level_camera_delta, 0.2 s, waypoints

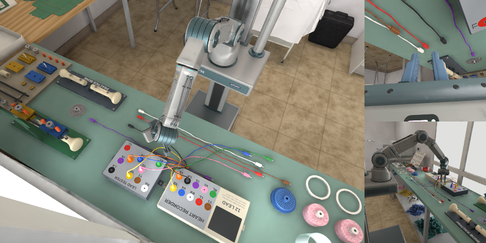R -99 824 446, -32 80 51, -84 1 -54, 22. Base. Camera 958, 4 86 51, 100 -5 0

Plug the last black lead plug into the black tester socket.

R481516518512476511500 B500500500
